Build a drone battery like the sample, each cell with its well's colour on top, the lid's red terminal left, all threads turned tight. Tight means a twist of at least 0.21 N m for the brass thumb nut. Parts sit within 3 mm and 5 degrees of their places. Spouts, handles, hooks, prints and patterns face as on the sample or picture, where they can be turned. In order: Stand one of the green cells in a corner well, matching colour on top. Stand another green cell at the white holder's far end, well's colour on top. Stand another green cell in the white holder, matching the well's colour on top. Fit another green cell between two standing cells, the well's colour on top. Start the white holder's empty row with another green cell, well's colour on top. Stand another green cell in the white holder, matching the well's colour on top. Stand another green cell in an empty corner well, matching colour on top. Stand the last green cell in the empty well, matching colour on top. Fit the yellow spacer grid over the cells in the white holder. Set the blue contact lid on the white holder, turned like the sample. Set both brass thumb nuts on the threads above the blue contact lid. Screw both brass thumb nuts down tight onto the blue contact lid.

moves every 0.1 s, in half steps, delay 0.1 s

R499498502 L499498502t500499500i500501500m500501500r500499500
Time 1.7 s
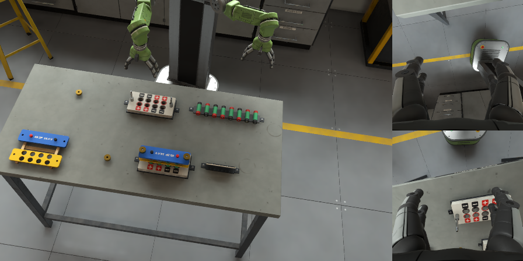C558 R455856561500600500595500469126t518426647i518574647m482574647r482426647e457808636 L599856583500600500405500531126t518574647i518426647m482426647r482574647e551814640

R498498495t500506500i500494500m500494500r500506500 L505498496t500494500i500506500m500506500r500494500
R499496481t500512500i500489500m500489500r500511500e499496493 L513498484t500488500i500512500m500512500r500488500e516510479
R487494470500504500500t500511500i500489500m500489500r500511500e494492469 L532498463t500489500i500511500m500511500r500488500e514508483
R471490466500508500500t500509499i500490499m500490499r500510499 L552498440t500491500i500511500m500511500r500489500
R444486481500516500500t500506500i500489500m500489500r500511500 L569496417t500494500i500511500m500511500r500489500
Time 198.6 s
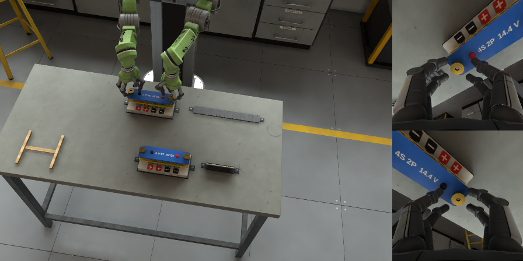C558 R445860531500600500425500434046t519465648i518526646m482526647r482474647e440824604 L492859524500600499422500562043t519533647i518474646m482474647r482526647e519807596

R492498502500384500500t500508499 L502500505500384500500
R493498501500380500500t500507499 L500498504500382500500
R494498499500382500500 L497500505500384500500
R496498495500382500500t500502500 L495500504500384500500
R498498492500382500500 L495500504500382500500
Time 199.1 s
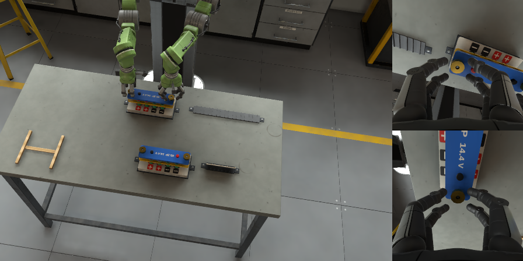C558 R443860531500600500518500402037t519473647i518526646m482526647r482474647e439819604 L491859525500600500406500465036t519526647i518474646m482474647r482526647e519812595

R499498490498382499500 L495498502500382500500
R501498489498382499500 L496498500500382500500
R505498491500382500500 L496498500500384500500
R509498491500382500500 L497498498500384500500
R513498493500382500500 L496498495500384500500
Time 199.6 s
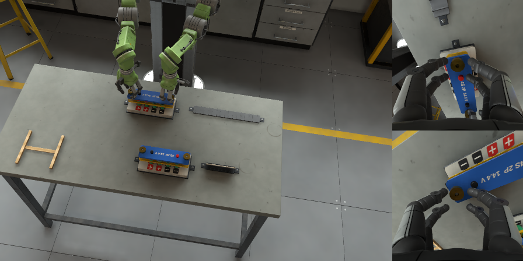C558 R444860527500600501597500476037t519474647i518526646m482526647r482474647e439814603 L490859524500600500493500400036t519526647i518474646m482474647r482526647e517818593

R516498495498384499500e504490493 L498500495500382500500e494504485
R513500498498412499500 L501500494500382500500
R506508501500456500500 L504498493500384500500e500496488
R501510503499488502500 L504498493500384500500e500496488
R501510503 L506498494500384500500e500496491
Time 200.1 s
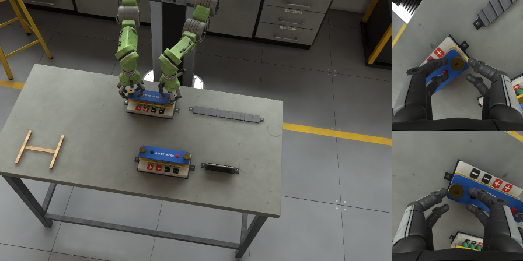C558 R446861526500600500596500527037t519474647i518526646m482526647r482474647e440812602 L490859522500600501582500443036t519526647i518474646m482474647r482526647e517818591

L509500496500382500500e502502492
R499500502 L512496495500382500500e504502493
L513498498500382500500e505502496
L513498501500384500500e507502499
R501498503 L515498506500384500500e507500504
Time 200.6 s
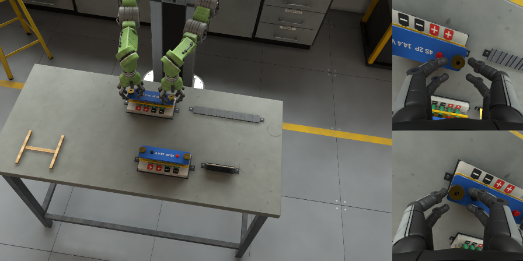C558 R446862526500600500596500526037t519474647i518526646m482526647r482474647e440813602 L493859521500600501595500532036t519526647i518474646m482474647r482526647e518819590

L513498510500384500500e508500507
L512498511500384500500e507504508
Re498462499 L511500513500382500500e506506510
L509500517500382500500e505504512
L505500519500382500500e505508512
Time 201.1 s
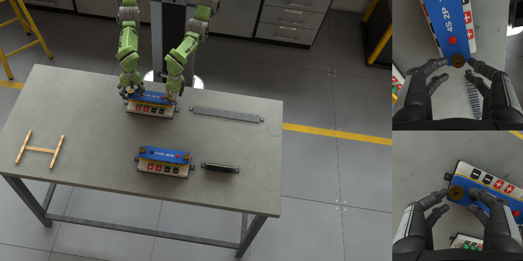C558 R446862526500600500597500526037t519474647i518526646m482526647r482474647e440813602 L496859523499600500521500598036t519526647i518474646m482474647r482526647e520820593

Re498462499 L503502515500412500500
Re498462499 L502508508500456500500
Re498460499 L501510503
L499508502
L499504502
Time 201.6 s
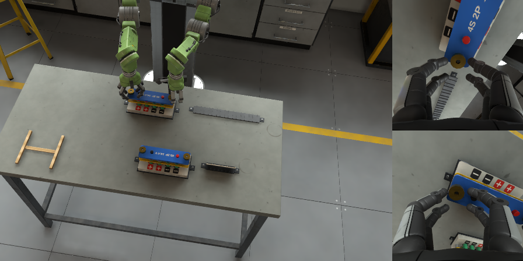C558 R446862526500600500597500526037t519474647i518526646m482526647r482474647e440813602 L496861525499600500481500598036t519526647i518474646m482474647r482526647e520822595

L501502503
hold
hold
Rt500501500m500499500r500501500 Lt500499500m500501500
Rt500506500i500496500m500495500r500505500 Lt500495500i500505500m500505500r500495500
Lt500495500
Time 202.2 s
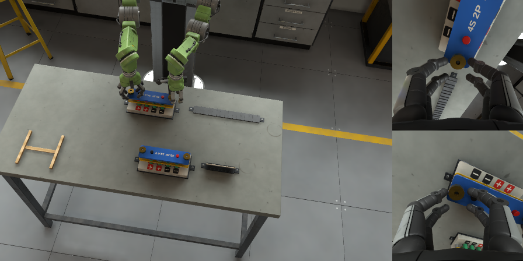C558 R446862526500600500597500526034t519476647i518526646m482525647r482475647e440813602 L496862525499600500481500598034t519525647i518475646m482475647r482525647e520823595

Rt500506500i500496500m500495500r500505500 Lt500495500i500505500m500505500r500495500
Rt500500499i500496500m500495500r500505500 Lt500495500i500505500m500505500r500495500
Rt500500499i500496500m500495500r500505500 Lt500499500i500505500m500505500r500495500
Ri500496500m500495500r500505500 Li500499500m500505500r500495500
Ri500496500m500495500r500505500 Lm500505500r500495500
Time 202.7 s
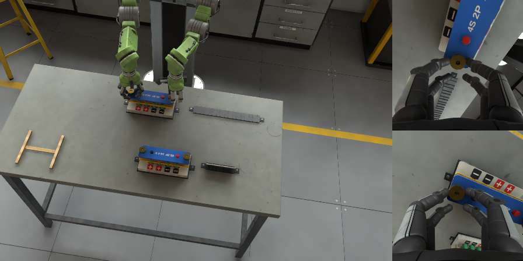C558 R446862526500600500597500526026t519477647i518520646m482517647r482484647e440813602 L496861525499600500481500598027t519522647i518478647m482483647r482516647e520823595

Ri500499500m500495500r500505500 Li500500499m500505500r500495500
Ri500501500m500495500r500505500 Lm500505500r500495500
Rm500495500r500505500 Lm500505500r500495500
Rm500495500r500505500 Lm500505500r500495500
Rm500494500r500505500 Lm500505500r500495500
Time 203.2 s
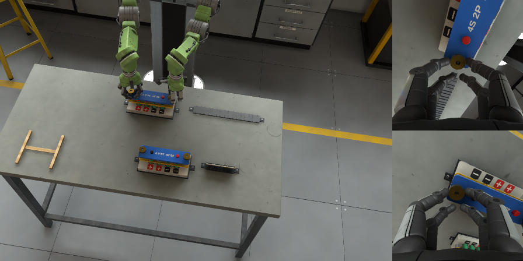C558 R446862526500600500597500526027t519478647i518520647m482510647r482490647e440813602 L496862525499600500481500598027t519522647i518478646m482490647r482510647e520823595

Rm500494500r500505500 Lm500506500r500495500
Rt500508498i500489497m500489495r500511495 Lt500497499i500502500m500502499r500498499
Rt500521491i500470486m500473482r500528482 Lt500483493i500522491m500520488r500480488
Rt500533483i500456472m500460467r500541467 Lt500470485i500539479m500536473r500464474
Rt500534481i500454469m500458464r500542464 Lt500464479i500547469m500542464r500458464
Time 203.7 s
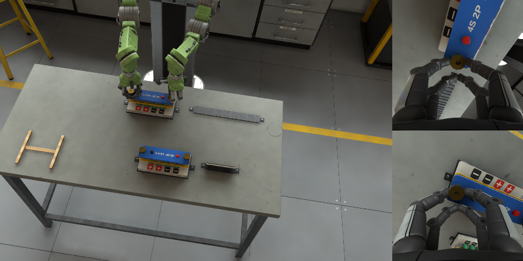C558 R446862526500600500597500526021t519480646i518517646m482505645r482495645e440813602 L496862525499600500481500598022t519519646i518481646m482495645r482505645e520823595

Rt500535480i500454468r500542464
R499496502500508500500t500534481 L500496500500510500500i500545470r500459466
R497496501500520500500r500542465 L501496498500524500500m500541466
R496496503500528500500 L500496496498536499500t499466481
R496496503500530500500 L500496496498540499500
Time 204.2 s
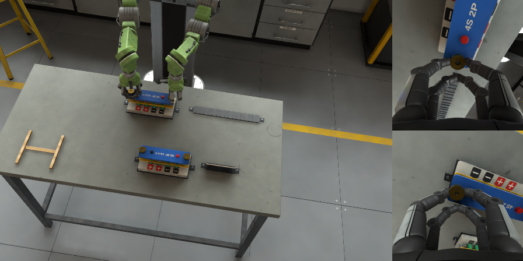C558 R445862526500600500599500513021t519480646i518517646m482504645r482495645e440814602 L496862524500600500499500600021t519518646i518481645m482495645r482504644e520822594

R495496502500532500500 L500496496500540500500
R495496502500532500500 L500496496500540500500
R496496503500530500500 L500496496500540500500
R496496503500530500500 L499496497500542500500
R495496504500532500500 L497496496500542500500
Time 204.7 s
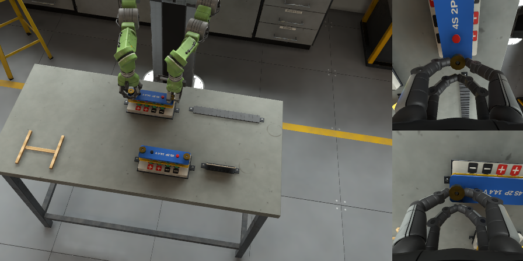C558 R444862526500600500599500485021t519481646i518517646m482504645r482495645e440816602 L496862522500600500534500594021t518518646i518481645m482495645r482504644e520820593

R495496504500532500500 L497496496500540500500
R495496504500532500500 L497496496499540502500
R495496504500532500500 L497496496499540502500
R495496504500532500500 L497496496498540499500
R495496504500530500500 L497496498498540499500
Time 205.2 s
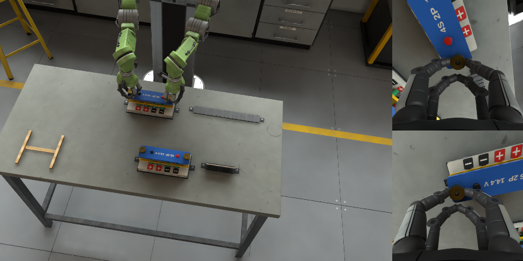C558 R443862527500600500592500461021t518481645i518517646m482504645r482495645e439817602 L495862521500600500562500579021t518518646i518481645m482495645r482504644e519818592

R497496505500530500500 L497496498500542500500
R497496505500532500500 L495496497500540500500
R496496507500532500500e498504495 L495496497500540500500e497482494
R496496507500532500500e497498496 L494496499499540502500e497488496
R497496505500528500500 L496496500499534502500
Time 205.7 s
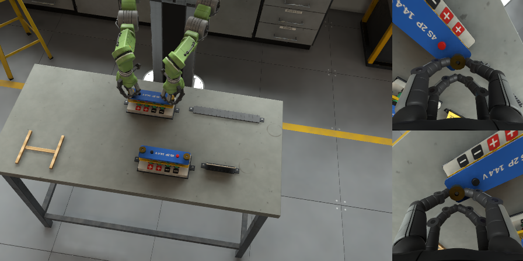C558 R442862527500600499578500438021t518481646i518517646m482504645r482495645e439819603 L494862520500600500585500552021t519519646i518481645m482495645r482504644e519815592

R497496505500520500500 L497496501500524500500
R500496504501512498500 L497496501500518500500
R500496504501510498500 L497496501500516500500
R500496504500512500500 L497496501500514500500
R500496504500512500500 L497496501500514500500
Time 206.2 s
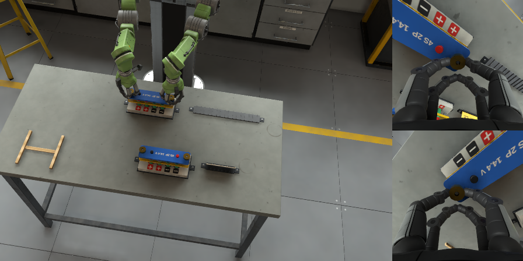C558 R441862527500600500570500429021t518481645i518517646m482504645r482495645e439819603 L493862520500600500593500538021t519519646i518481645m482495645r482504644e519815591

R499496506500516500500 L496496503500522500500
R497494505500526500500 L495496502499532502500
R497494505500526500500 L495496502499532502500
R499494506500520500500 L496496503500524500500
R500496504500514500500 L496496503500518500500
